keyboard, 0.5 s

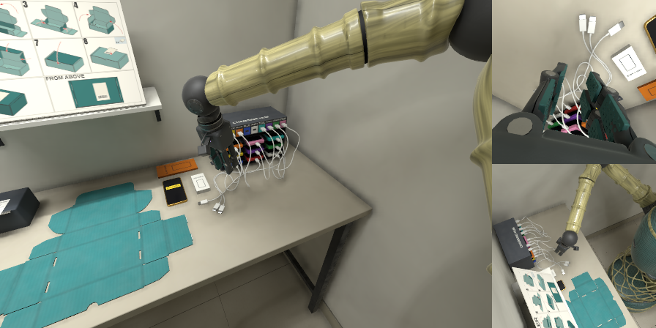R -61 369 552, 17 95 24, -82 0 57, 32. Base. Camera 531, 0 56 83, 100 0 0

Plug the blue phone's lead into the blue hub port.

> a13 f86 s11 i1 q24 l1
